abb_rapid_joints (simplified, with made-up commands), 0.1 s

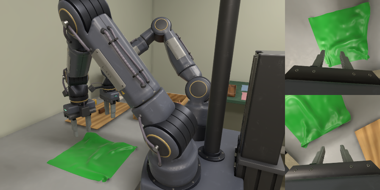R joints -3 39 18 99 -37 56 -24, 467 -106 132, 0 0 -100, 91 -40 0, 45. L joints -11 36 7 102 -30 53 19, 452 107 140, 0 0 -100, -32 -95 0, 45. Torso joints 530. Base. Camera -67 627 510, 42 -86 -30, -90 -44 1
T_ROB_R: MoveAbsJ [-3.1,39.2,17.6,99.1,-37.3,55.6,-23.8], v10, fine, tool0;
T_ROB_R: g_MoveTo 45.2;
T_ROB_L: MoveAbsJ [-11.2,35.8,7.5,101.9,-29.9,53.1,19.4], v10, fine, tool0;
T_ROB_L: g_MoveTo 44.8;
Set_torso [530.0];
Set_base [0.0,0.0,0.0];

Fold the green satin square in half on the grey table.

T_ROB_R: MoveAbsJ [-5.7,36.7,17.0,106.3,-37.6,52.0,-10.7], v300, fine, tool0;
T_ROB_L: MoveAbsJ [-11.1,40.0,6.8,95.9,-29.5,53.9,20.1], v300, fine, tool0;
Set_torso [530.8];
Set_base [0.0,0.2,0.0];
